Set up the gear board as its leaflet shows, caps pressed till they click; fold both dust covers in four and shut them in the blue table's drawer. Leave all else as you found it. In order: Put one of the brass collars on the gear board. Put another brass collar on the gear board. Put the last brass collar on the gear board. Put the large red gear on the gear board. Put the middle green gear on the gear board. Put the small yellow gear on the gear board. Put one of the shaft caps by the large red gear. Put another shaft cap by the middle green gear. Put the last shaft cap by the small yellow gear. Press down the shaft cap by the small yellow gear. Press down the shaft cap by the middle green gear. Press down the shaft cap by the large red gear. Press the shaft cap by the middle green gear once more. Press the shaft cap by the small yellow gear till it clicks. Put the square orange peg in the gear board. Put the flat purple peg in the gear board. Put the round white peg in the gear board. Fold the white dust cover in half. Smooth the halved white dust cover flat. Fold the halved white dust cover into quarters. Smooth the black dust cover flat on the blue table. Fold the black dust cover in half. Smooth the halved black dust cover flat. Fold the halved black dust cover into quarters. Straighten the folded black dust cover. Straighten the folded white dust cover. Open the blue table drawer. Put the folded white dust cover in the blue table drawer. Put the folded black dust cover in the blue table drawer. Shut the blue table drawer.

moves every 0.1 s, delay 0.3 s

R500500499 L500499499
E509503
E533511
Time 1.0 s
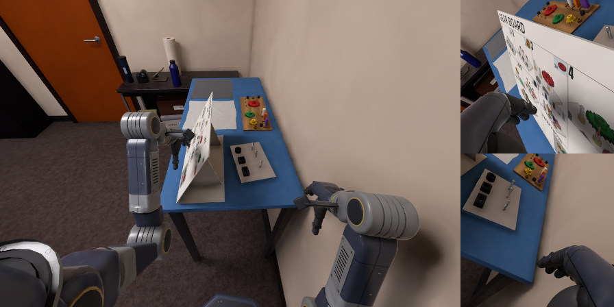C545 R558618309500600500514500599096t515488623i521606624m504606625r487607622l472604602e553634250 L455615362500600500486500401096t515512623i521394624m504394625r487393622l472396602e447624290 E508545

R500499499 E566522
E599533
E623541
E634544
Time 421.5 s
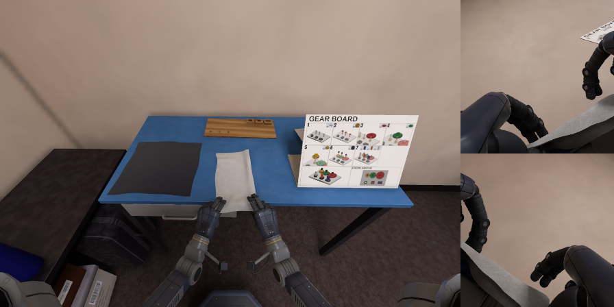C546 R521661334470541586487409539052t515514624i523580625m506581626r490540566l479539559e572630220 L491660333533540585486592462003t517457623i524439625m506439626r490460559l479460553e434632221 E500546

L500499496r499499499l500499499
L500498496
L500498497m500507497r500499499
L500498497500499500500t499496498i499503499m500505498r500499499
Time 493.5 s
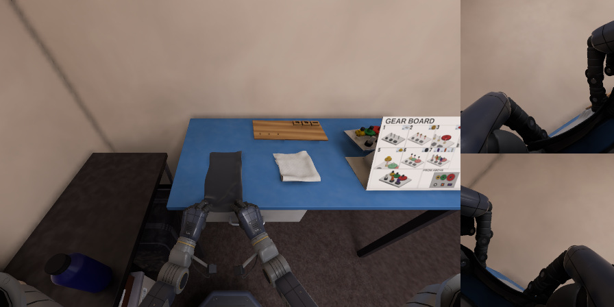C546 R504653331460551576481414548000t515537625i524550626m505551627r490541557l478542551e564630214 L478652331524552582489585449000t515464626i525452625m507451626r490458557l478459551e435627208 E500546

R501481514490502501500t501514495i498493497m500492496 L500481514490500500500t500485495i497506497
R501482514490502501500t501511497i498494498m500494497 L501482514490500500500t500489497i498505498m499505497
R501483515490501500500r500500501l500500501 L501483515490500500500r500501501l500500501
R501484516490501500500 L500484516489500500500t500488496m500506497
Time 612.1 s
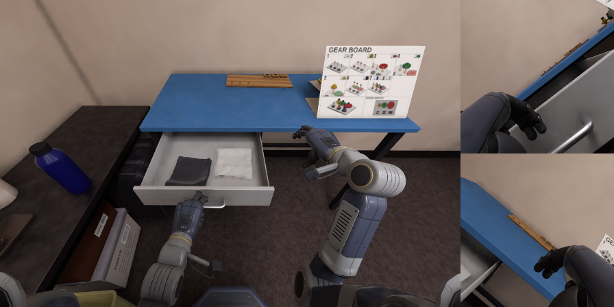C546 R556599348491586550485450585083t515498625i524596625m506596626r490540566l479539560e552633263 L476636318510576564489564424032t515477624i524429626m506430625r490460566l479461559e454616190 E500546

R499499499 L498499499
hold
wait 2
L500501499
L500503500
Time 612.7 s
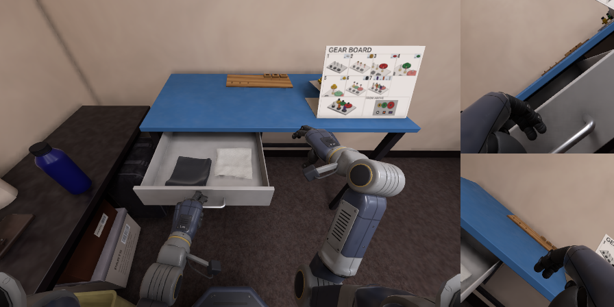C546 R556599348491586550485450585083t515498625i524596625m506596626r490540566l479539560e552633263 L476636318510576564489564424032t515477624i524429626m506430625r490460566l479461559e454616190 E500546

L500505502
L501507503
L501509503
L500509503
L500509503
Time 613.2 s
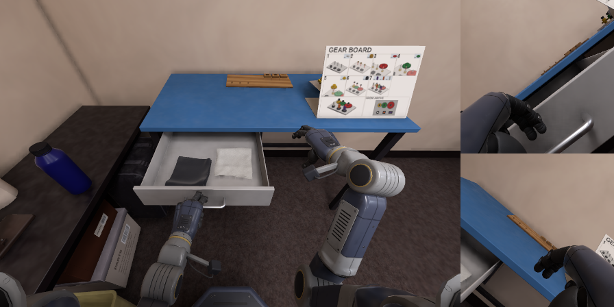C546 R556599348491586550485450585083t515498625i524596625m506596626r490540566l479539560e552633263 L476638319510576564489564424032t515477624i524429626m506430625r490460566l479461559e454617191 E500546

L501508502
L501506501
L500503501
hold
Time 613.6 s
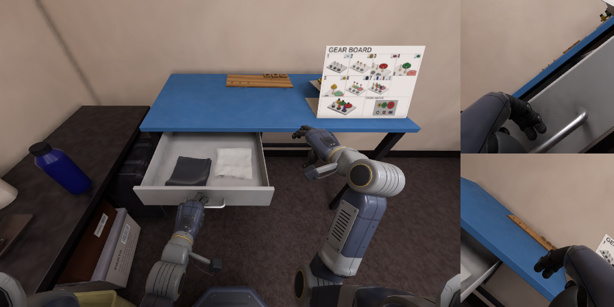C546 R556599348492586550485450585083t515498625i524596625m506596626r490540566l479539560e552633263 L476642321510576564489564424032t515477624i524429626m506430625r490460566l479461559e454618192 E500546

hold
L500500499
hold
hold
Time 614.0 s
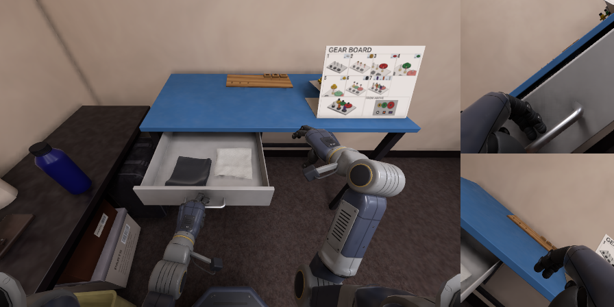C546 R556599348491586550485450585083t515498625i524596625m506596626r490540566l479539560e552633263 L477643321510576564489564424032t515477624i524429626m506430625r490460566l479461559e454618193 E500546

hold
Lt500495500i500506500m500505500
hold
Lt500495500i500506500m500505500
Lt500496500i500506500m500505500
Lt500496500i500506500m500505500
Lt500496500i500501499m500505500
Lt500496500m500505500
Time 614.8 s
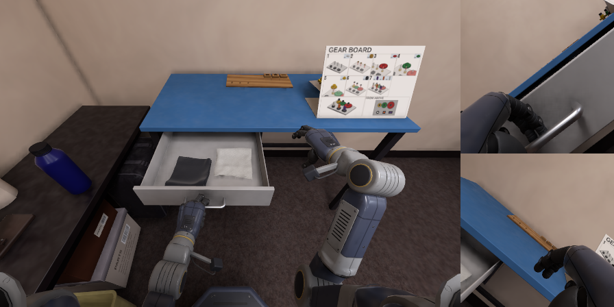C546 R556599348491586550485450585083t515498625i524596625m506596626r490540566l479539560e552633263 L477643321510576564489564424021t515471624i524436626m506435625r490460566l479461559e455618193 E500546

Lt500495500m500501500
Lt500495500
Lt500495500
Lt500495500
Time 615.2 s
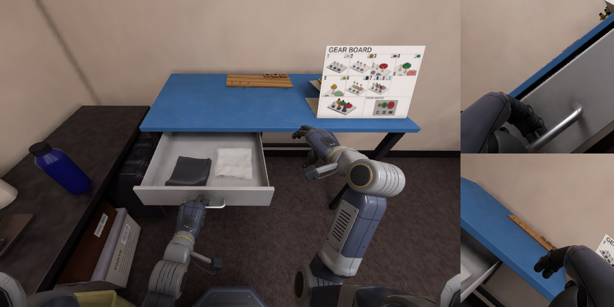C546 R556599348491586550485450585083t515498625i524596625m506596626r490540566l479539560e552633263 L477643321510576564489564424013t515466624i524436625m506440626r490460566l479461559e455618193 E500546

Lt500495500i499500500
Lt500499499i499501500m500502499
Lt501491496i499506498m500506497r500499499l500500499
Lt502479490i499512496m499512494r500500497l500500498
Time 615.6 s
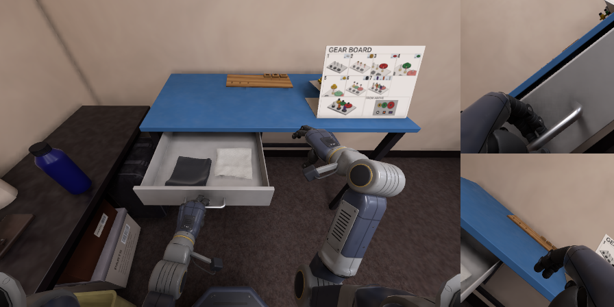C546 R556599348491586550485450585083t515498625i524596625m506596626r490540566l479539560e552633263 L477643321510576564489564424007t516460625i524436625m506439626r490460566l479461559e455618193 E500546

Lt504469483i498517493m499517491l501500497
Lt503471484r500500497
Lt503475486m499513493r500500497l501499498
Li498513496m498509496r500500497l500500498
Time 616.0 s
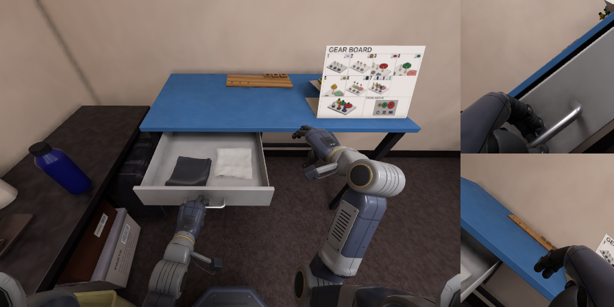C546 R556599348491587549485450585083t515498625i524596625m506596626r490540566l479539560e552633263 L477644321510577563489564424000t516455622i524439624m507443624r490460563l479461557e455618192 E500546

Lr500500497l500500498
Lt502476487m498510495r500500497l500500498
L500493500t502475487i497514495l500499498
L500493503
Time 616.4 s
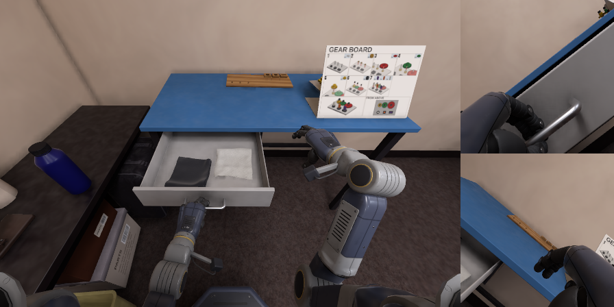C546 R556599348492586550485450585083t515498625i524596625m506596626r490540566l479539560e552633263 L477645321510577563489564424000t517453622i524441624m506447623r490460560l479460554e455618192 E500546

L500493508t502474486r500499499l500499498
L499493515
L499493520t502472485m500506497l500499499
L499493522i499510496m500509495r499499499
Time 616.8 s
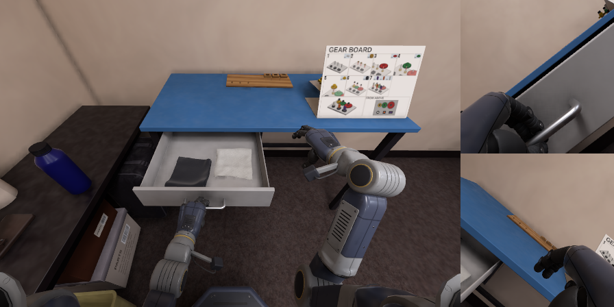C546 R556599348492586550485450585083t515498625i524596625m506596626r490540566l479539560e552633263 L477645323510577563489564424000t516454622i522444624m505449622r490460558l479459552e455620194 E500546

L499493523
L499493523r500499499
L499493522i498511496r500498499
L499493522
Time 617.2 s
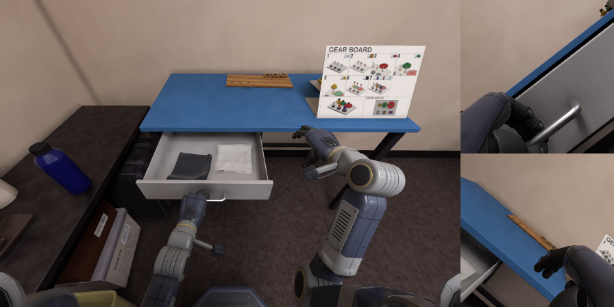C546 R556599348492586549485450585083t515498625i524596625m506596626r490540566l479539560e552633263 L477645331510577563489564424000t517454622i523444624m506450622r490459557l478458551e454626203 E500546

L500493522
L500493522i498511495
L499493522t501472484
L499493523
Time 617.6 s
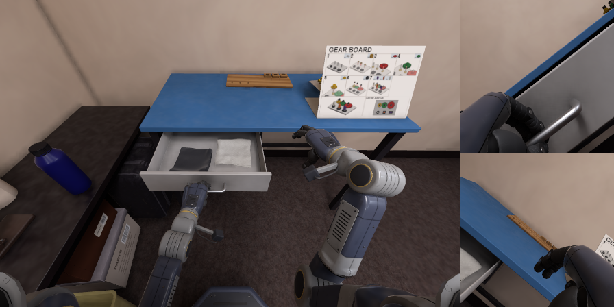C546 R556599348492586550485450585083t515498625i524596625m506596626r490540566l479539560e552633263 L477645341510577563489564424000t517454623i523444624m507450622r490457556l478458551e453631213 E500546

L499493523
L499493522
L500492522t500472485
L499492522
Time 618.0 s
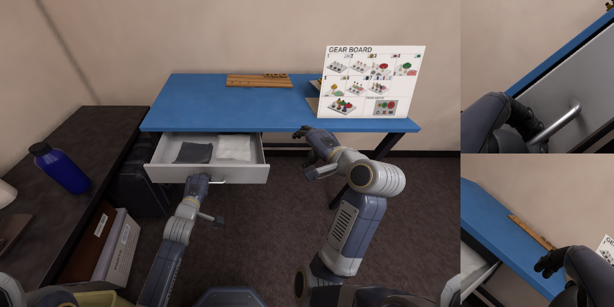C546 R556599348492586550485450585083t515498625i524596625m506596626r490540566l479539560e552633263 L477645350510577563489564424000t517454622i523445624m507450622r490457556l478458551e450634223 E500546

L499492522i499510496
L500492522
L500492522
L500492522
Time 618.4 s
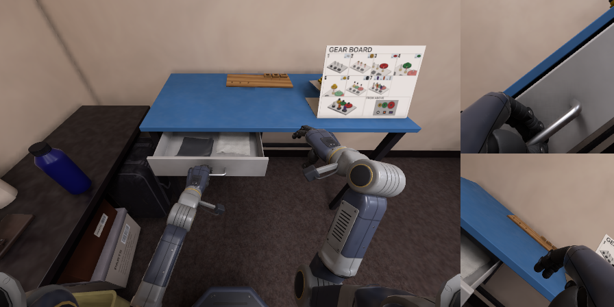C546 R556599348492586550485450585083t515498625i524596625m506596626r490540566l479539560e552633263 L477645360510577563489564424000t516454623i523445624m507450622r490457556l478458551e447636234 E500546

L500492522
L500492522
L500492522t499471484
L500492522
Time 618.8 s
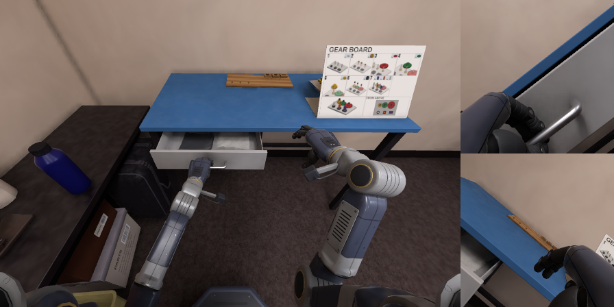C546 R556599348492586550485450585083t515498625i524596625m506596626r490540566l479539560e552633263 L477645369510577563489564424000t517455623i524445624m507450622r490457556l478458551e443636244 E500546

L500492522e492495526
L500492522t499472485e492494526
L500492522e495493525
L500492521e497493524
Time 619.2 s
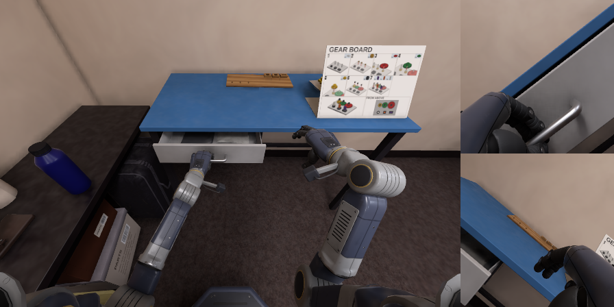C546 R556599348492586550485450585083t515498625i524596625m506596626r490540566l479539560e552633263 L477645379510577563489564424000t516455623i524445624m507450622r490457556l478458551e441634254 E500546

L500492521m499509495e498493523
L500492520i498509496e498492522
L500492516501500500500e499493518
L500493510e499494513
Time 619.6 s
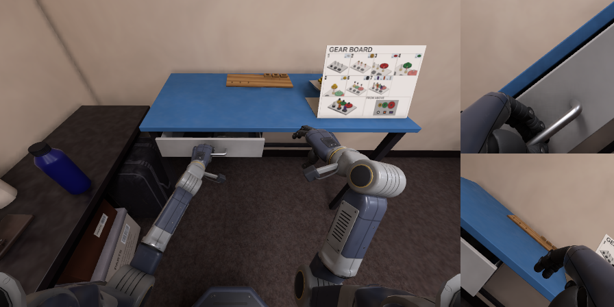C546 R556599348492586549485450585083t515498625i524596625m506596626r490540566l479539560e552633262 L477645388510577563489564424000t517455623i524445624m508451622r490457556l478458551e439632264 E500546

L500493505
R500499498 Lt498471484
hold
hold
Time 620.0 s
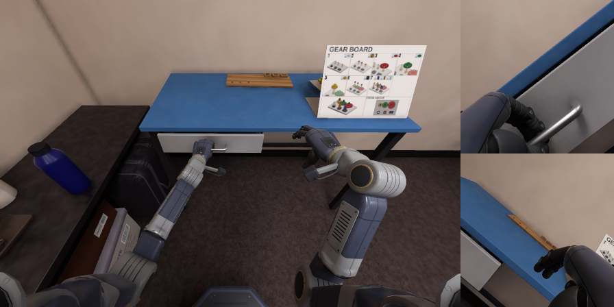C546 R556599348492586549485450585083t515498625i524596625m506596626r490540566l479539560e552633262 L477645393509577563489564424000t517455623i523445623m508451622r490457556l478458551e439630269 E500546

L500493500
L500493501
L500493502t497471484
L500493503
L500493504
L500493505
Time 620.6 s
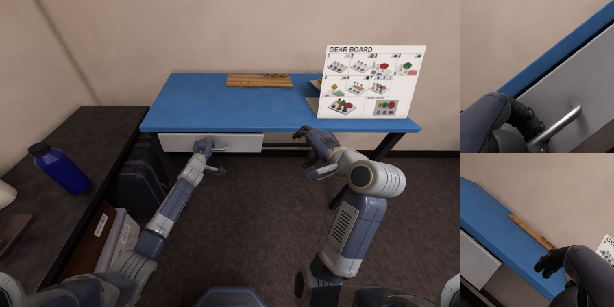C546 R556599348492586549485450585083t515498625i524596625m506596626r490540566l479539560e552633262 L477645394509577564489564424000t517455623i523445623m508451622r490457556l478458551e439630270 E500546

L500493505
L500493504
L500493503
hold
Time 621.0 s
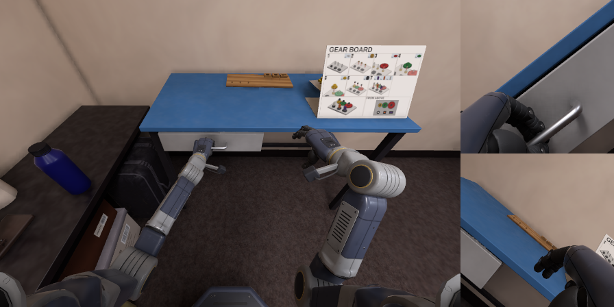C546 R556599348492586549485450585083t515498625i524596625m506596626r490540566l479539560e552633262 L477645396509577564489564424000t517455623i523445623m508451622r490457556l478458551e440629272 E500546

Li498508497
hold
hold
L500493500t496471484i499509496
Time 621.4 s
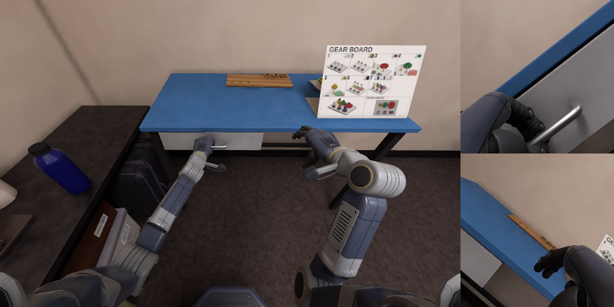C546 R556599348492586549485450585083t515498625i524596625m506596626r490540566l479539560e552633262 L477645398510577564489564424000t517455623i523445624m508451622r490457556l478458551e440628273 E500546

L500493501
L500493502
L500492502i498507497
hold
Lt503469483i497510495
hold
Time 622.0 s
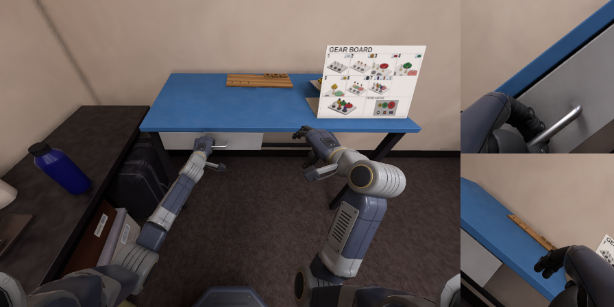C546 R556599348492586550485450585083t515498625i524596625m506596626r490540566l479539560e552633262 L477645399510577563489564424000t516456623i523446623m507452622r490457556l478458551e440628274 E500546

Li498510496
Lt502476488i499508497m498506496
Lt500491497i500503499m499502499
L500493500t500501500i500499500m500499500
L500494499t500501499i500497500m501497500
Lt500499498i500495500m501496500
L499499497t500497498i500495500m501496500
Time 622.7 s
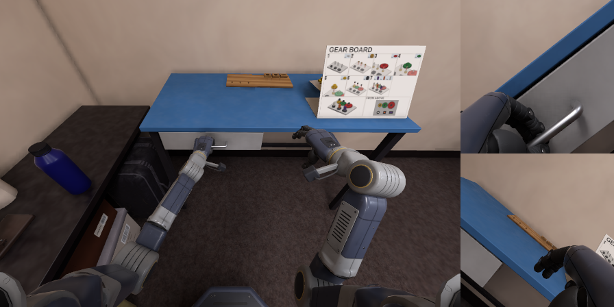C546 R556599348492586550485450585083t515498625i524596625m506596626r490540566l479539560e552633262 L477644399510576564489565425000t517461625i523447623m507452622r490457556l478458551e440628274 E500546

L499500496t499508499i501486502m501485502r500502504l501502502
L499501496t498512499i501486502m501484502r500501503l500502505
L500502496t498513499i500491501m499487502r500502506l500501504
L500502496t499506500i500498500m498494501r500500504l500501503
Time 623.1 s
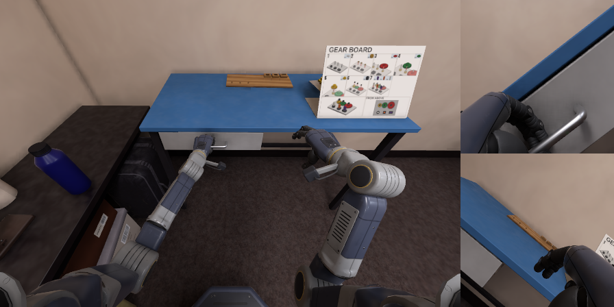C546 R556599348491586550485450585083t515498625i524596625m506596626r490540566l479539560e552633262 L477643399510576564489565425008t517466625i523441623m508446622r490457556l478458551e439628274 E500546

L500500497t500501500m499496501r500500504l500500502
L499498496t500498501i500501501m499497502r500500502
L499497495m499497501r500500502l501500502
L500495495m499500500r500500502
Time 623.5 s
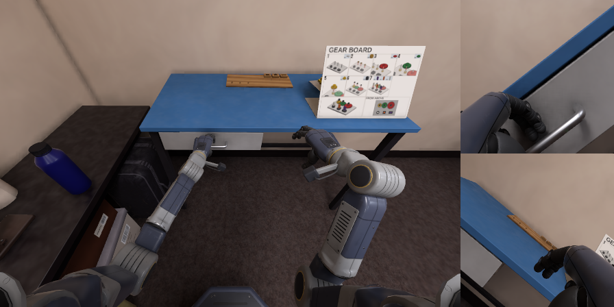C546 R556600348491586550485450585083t515498625i524596625m506596626r490540566l479539560e552633262 L477643398510576564489565425033t515478624i524429625m507431624r490459562l478461556e439628273 E500546

L500494494l500500502
L500492492r500501501l500500501
L500490490i500499500l500500501
L500487488
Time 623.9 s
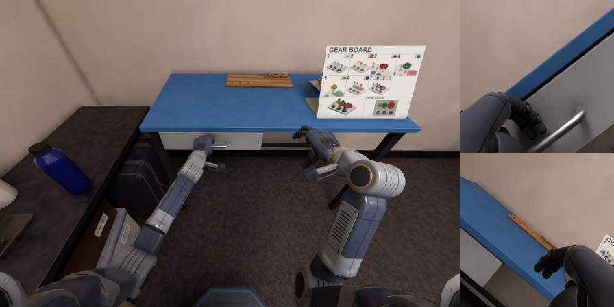C546 R556599348491586550485450585083t515498625i524596625m506596626r490540566l479539560e552633262 L477641396510576564489565425032t515477625i524430626m506429625r490459565l479461558e439629272 E500546

L499486487
L500485486
L500485486
L500490491
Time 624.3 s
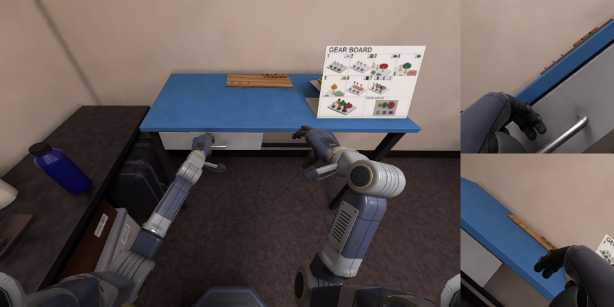C546 R556599348491586550485450585083t515498625i524596625m506596626r490540566l479539560e552633263 L477637392510576564489565424032t515477625i524429626m506429625r490460566l478461559e437630268 E500546

hold
hold
hold
L499496496t500508500i500493500m500493500
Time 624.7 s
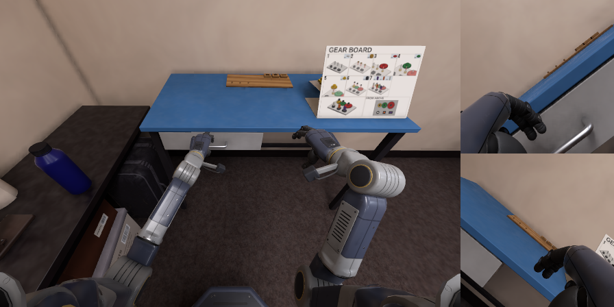C546 R556599348491586550485450585083t515498625i524596625m506596626r490540566l479539560e552633263 L477632388510576564489565424032t515477625i524429626m506429625r490460566l478461560e437631266 E500546

L498491492t500516500i500484500m500484500
L495486486t500523500i500478500m500477500
L493481482t500518500i500483500m500482500
L491479479i500491499
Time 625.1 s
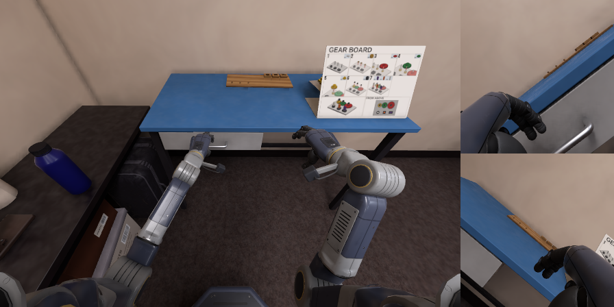C546 R556599348491586550485450585083t515498625i524596625m506596626r490540566l479539560e552633263 L476631387510576564489565424041t515481625i524425626m506425625r490460566l478461560e437631265 E500546

L489478478
L488479477
L487479478
L485480478
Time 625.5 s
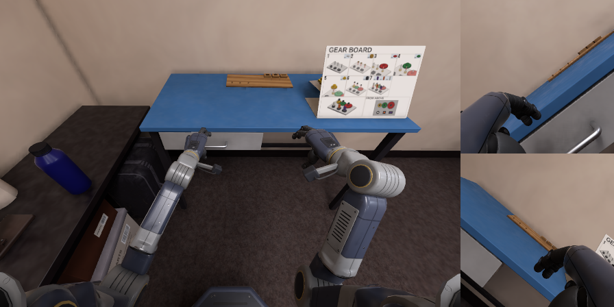C546 R556599348491586550485450585083t515498625i524596625m506596626r490540566l479539560e552633263 L473623379510576564489565424082t515502625i524405626m506404626r490460566l478461560e436633260 E500546

L483480478
L482481479499500500500
L481482480498500500500
L479483481497501501500e491499500
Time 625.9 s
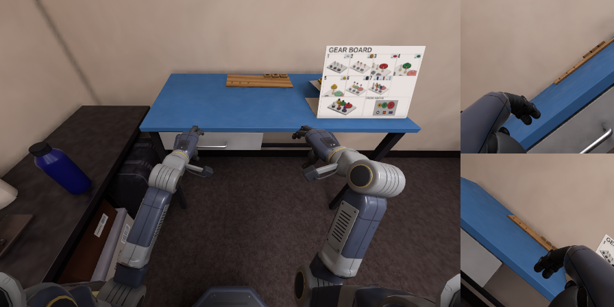C546 R556599348491586550485450585083t515498625i524596625m506596626r490540566l479539560e552633263 L467614369510576564489565424083t515502625i524404625m506404626r490460566l478461560e436634254 E500546

L477484481496501501500
L476485482495501501500
L476486483495501501500
L476487485495502501500
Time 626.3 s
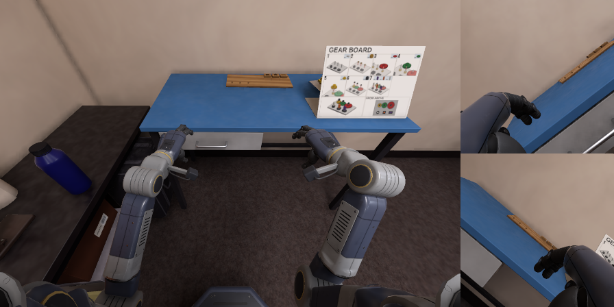C546 R556599348491586550485450585083t515498625i524596625m506596626r490540566l479539560e552633263 L458607361509578561488562423083t515502625i524404625m506404626r490460566l478461560e433634253 E500546

L477489486495502501500
L482492489496501500500
L489495493497500500500
L495497497
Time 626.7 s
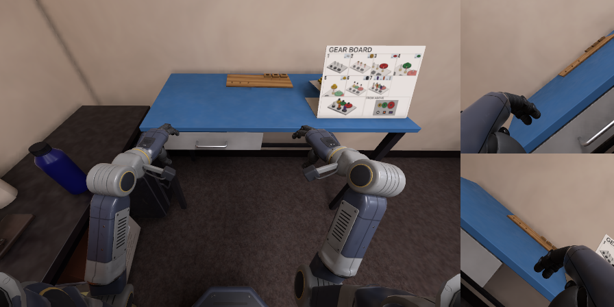C546 R556599348491586550485450585083t515498625i524596625m506596626r490540566l479539560e552633263 L448601353510583555486556419083t515502625i524404625m506404626r490460566l478461560e428632255 E500546

hold
hold
hold
hold
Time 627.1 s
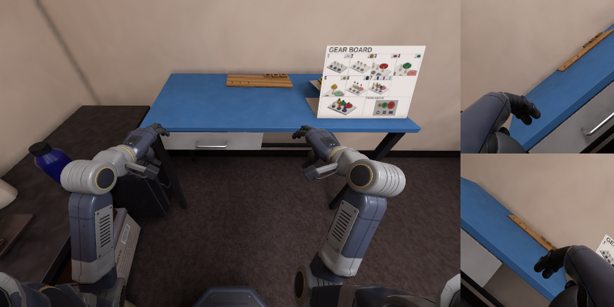C546 R556599348492586550485450585083t515498625i524596625m506596626r490540566l479539560e552633263 L444600351510585552485553417083t515502625i524404625m506404626r490460566l478461560e426631256 E500546

hold
hold
hold
hold
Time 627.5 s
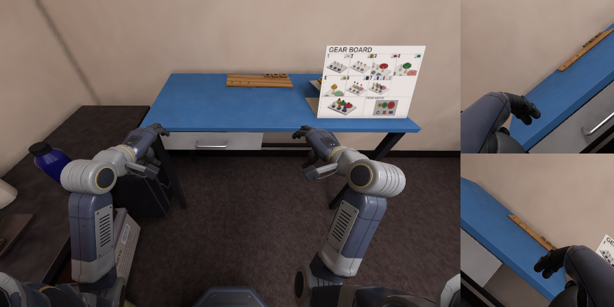C546 R556599348492586550485450585083t515498625i524596625m506596626r490540566l479539560e552633263 L444600351510585552485553417083t515502625i524404625m506404626r490460566l478461560e426631256 E500546

hold
hold
hold
hold
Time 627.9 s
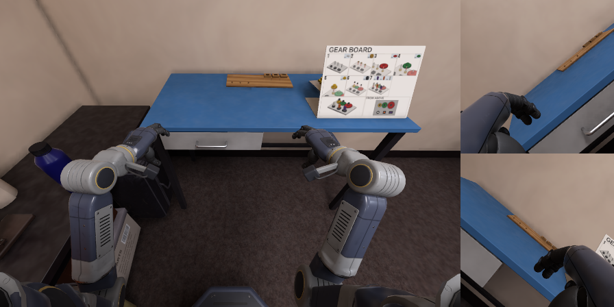C546 R556599348492586550485450585083t515498625i524596625m506596626r490540566l479539560e552633263 L444600351510585552485553417083t515502625i524404625m506404626r490460566l478461560e426631256 E500546

done
